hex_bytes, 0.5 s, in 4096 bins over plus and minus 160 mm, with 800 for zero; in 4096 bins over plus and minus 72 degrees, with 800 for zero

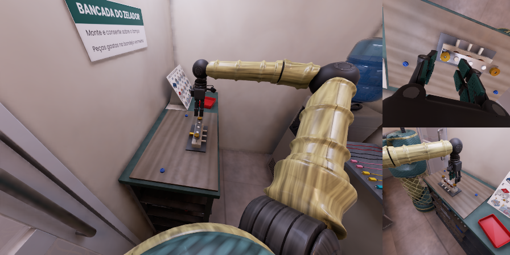R 47 387 655, -1 100 0, -13 0 -99, 50. Head -34 38. Camera 544, 0 62 79, 100 0 0

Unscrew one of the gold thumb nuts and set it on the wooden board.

8487D199A800800800A4A800800
